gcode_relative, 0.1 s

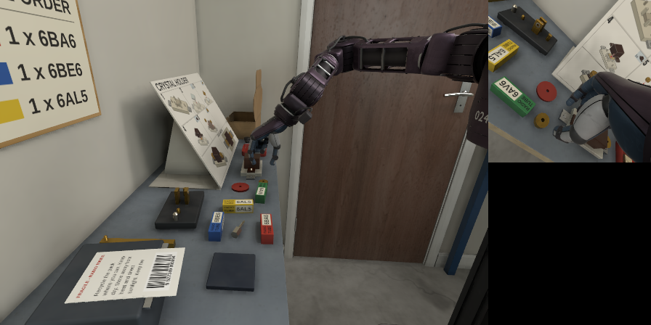R 512 -166 66, 0 0 -100, 100 -2 1, 22, tips 12 15 104, 13 63 106, 5 36 62, -8 34 56, -18 33 50. Base. Camera 511 456 310, 7 -93 -37, -100 -8 0

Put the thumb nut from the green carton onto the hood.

G91 G1 X-0.3 Y1.4 Z-7.9
